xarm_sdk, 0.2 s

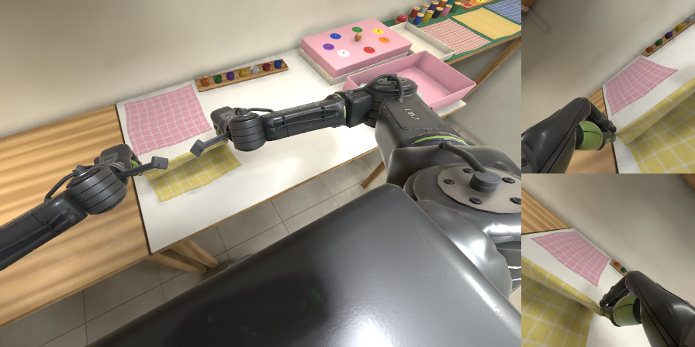R 490 -118 85, 25 1 -97, 97 1 25, 0, tips 14 41 125, 22 50 126, 4 49 125, -13 47 122, -28 49 110. L 485 129 87, 23 1 -97, -97 0 -23, 0, tips 13 -41 125, 21 -52 126, 4 -47 125, -13 -47 122, -28 -49 110. Base. Head -27 60. Camera 82 -31 570, 44 -23 -87, -46 -89 0
right.set_servo_cartesian([490.0, -117.9, 85.4, 165.6, -0.6, 90.6])
right.set_gripper_position(0)
right.move_thumb(14.4, 40.9, 124.6)
right.move_index(22.2, 50.2, 125.7)
right.move_middle(4.0, 49.2, 125.2)
right.move_ring(-12.8, 46.8, 122.0)
right.move_little(-27.8, 49.3, 109.5)
left.set_servo_cartesian([485.4, 128.6, 87.4, -166.4, 0.5, -89.7])
left.set_gripper_position(0)
left.move_thumb(13.2, -41.4, 125.2)
left.move_index(21.5, -52.4, 126.3)
left.move_middle(4.1, -46.6, 125.1)
left.move_ring(-12.7, -46.6, 121.9)
left.move_little(-28.0, -49.3, 109.6)
base.move(0.0, 0.0, 0.0)
head.move(-27.4, 60.3)

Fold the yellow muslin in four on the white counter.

right.set_servo_cartesian([480.4, -119.0, 75.9, 164.2, -0.4, 90.6])
right.move_thumb(16.7, 60.1, 116.8)
right.move_index(19.9, 38.9, 120.6)
right.move_middle(4.6, 44.6, 122.2)
right.move_ring(-12.7, 47.2, 121.9)
left.set_servo_cartesian([475.5, 127.2, 77.0, -164.6, 0.7, -89.7])
left.set_gripper_position(2)
left.move_thumb(16.9, -61.9, 117.6)
left.move_index(20.0, -39.5, 121.2)
left.move_middle(4.5, -42.7, 123.1)
left.move_ring(-12.7, -47.5, 121.9)
left.move_little(-27.9, -49.8, 109.5)
base.move(-0.1, 0.1, 0.0)
